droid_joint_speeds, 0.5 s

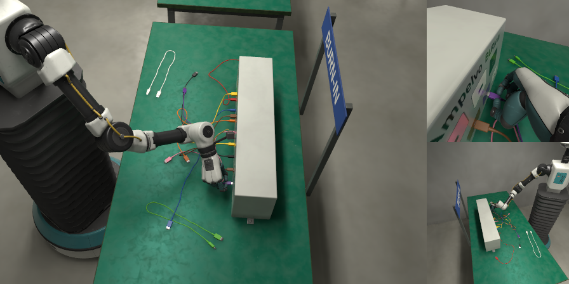R joints -5 42 64 -1 -79 154, 232 -707 39, 23 -42 -88, -84 -54 3, 2, tips 18 34 106, 19 57 108, 7 45 63, -10 43 55, -22 42 51. Torso joints 439. Base. Camera -388 -1089 1344, 46 34 -82, 62 -78 3

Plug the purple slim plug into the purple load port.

[-0.03, 0.03, 0.03, 0.08, 0.03, 0.02, 1.00, 0.002, 0.016, -0.012, 0.004, -0.013, -0.013, 0.000, 0.000, 0.000, 0.000, 0.000, 0.000, 0.000, 0.000, 0.000, 0.000, 0.000, 0.000, 0.000]
